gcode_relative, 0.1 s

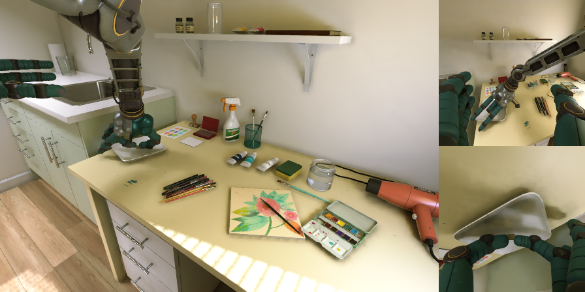R 736 552 25, 26 44 -86, -70 70 15, 10, tips 0 -22 208, 37 145 221, 0 17 210, -37 145 221. L 457 497 359, 95 -28 -9, -29 -96 -1, 202, tips 0 120 232, 37 -117 234, 0 -117 234, -37 -117 234. Camera 211 -279 492, 73 52 -45, 58 -81 1

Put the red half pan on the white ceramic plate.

T1 G91 G1 X-1.5 Y-1.4 Z-1.8 A0.0 B0.0 C0.0 S6.6
